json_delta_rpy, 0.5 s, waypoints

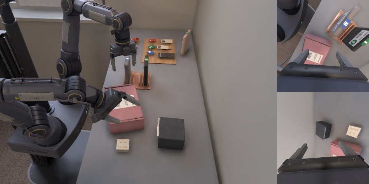R 476 -190 213, 70 26 -67, -63 -23 -74, 110. L 398 122 196, 2 -9 -100, 81 58 -4, 94. Base. Camera 612 -760 876, -11 72 -69, 99 16 0

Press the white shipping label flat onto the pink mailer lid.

{"right": {"position": {"x": -0.1, "y": -0.2, "z": 0.0}}, "left": {"position": {"x": -12.8, "y": 24.4, "z": 18.7}, "rotation": {"roll": 5.2, "pitch": 0.8, "yaw": 4.5}, "grip": 1.00}, "base": {"forward": -0.1, "left": 0.1, "turn_left": 0.0}}
